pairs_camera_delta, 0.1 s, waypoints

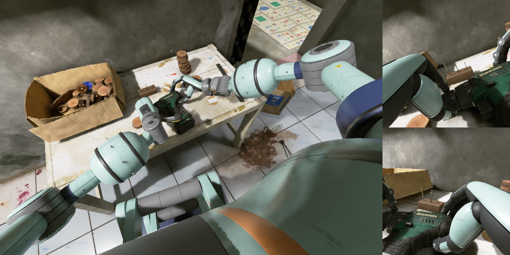R -67 -146 747, -68 49 54, -54 -84 7, 42, tips 15 13 124, 24 71 125, 6 70 125, -10 42 57. L -166 -78 704, -8 2 100, 56 83 3, 16, tips 15 -23 125, 16 -64 125, 7 -43 70, -10 -40 63. Camera 598, 0 -53 -85

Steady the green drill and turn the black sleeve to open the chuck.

R: position x=+0 y=+0 z=+2 rotation rx=+0.1 ry=+0.4 rz=-0.1 grip=-14 thumb thumb_x=+1 thumb_y=+27 thumb_z=-5 index index_x=-2 index_y=-14 index_z=-3 middle middle_x=+0 middle_y=-13 middle_z=-4 ring ring_x=+0 ring_y=+0 ring_z=-1 | L: position x=-4 y=+0 z=+6 rotation rx=-23.6 ry=+15.7 rz=-9.7 grip=-15 thumb thumb_x=+0 thumb_y=-8 thumb_z=-2 index index_x=+0 index_y=+6 index_z=-1 middle middle_x=+0 middle_y=+0 middle_z=+0 ring ring_x=+0 ring_y=+0 ring_z=+0
